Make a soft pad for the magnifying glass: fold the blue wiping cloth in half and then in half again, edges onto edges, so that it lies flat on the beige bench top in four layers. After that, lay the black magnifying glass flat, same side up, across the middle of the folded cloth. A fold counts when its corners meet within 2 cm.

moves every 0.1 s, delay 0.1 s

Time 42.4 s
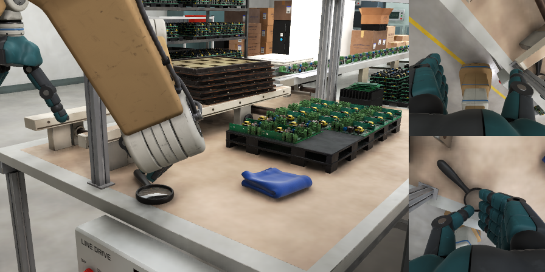C516 R475582467503600499595497469006t500481680i543513683m514513683r486513683l457513683e487541389 L393562495500600500600500508157t500597680i543407683m514407683r486407683l457407683e364510417

Rt500504500i500495500m500495500r500495500l500495500
Rt500504500i500495500m500495500r500495500l500495500
Rt500496500i500507500m500507500r500507500l500507500
R499500499500501499500t500489500i500514500m500514500r500514500l500514500
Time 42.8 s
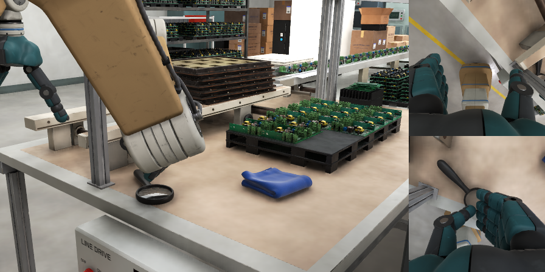C516 R475582467503600499595497469000t500484680i543510683m514510683r486510683l457510683e487541389 L393562495500600500600500508157t500597680i543407683m514407683r486407683l457407683e364510417

R499502499t500484500i500517500m500517500r500517500l500517500
R499503499500501500500t500481500i500519500m500519500r500519500l500519500
R500503499t500480500i500519500m500519500r500519500l500519500
R500502499t500479500i500518500m500518500r500518500l500518500
